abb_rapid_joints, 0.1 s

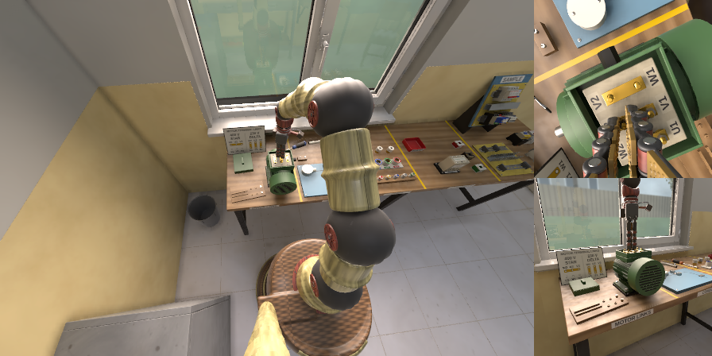R joints -4 20 29 84 0 48 -63, 633 44 203, -1 0 -100, -92 39 1, 6. Torso joints 254. Camera 46 185 950, 51 -6 -86, -11 -99 0
MoveAbsJ [-4.0,19.6,28.9,84.2,0.3,47.7,-63.3], vmax, fine, tool0;
g_MoveTo 6.2;
Set_torso [254.5];

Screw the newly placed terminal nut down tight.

MoveAbsJ [-3.9,19.5,28.9,84.3,0.6,47.6,-33.2], vmax, fine, tool0;
g_MoveTo 0.2;
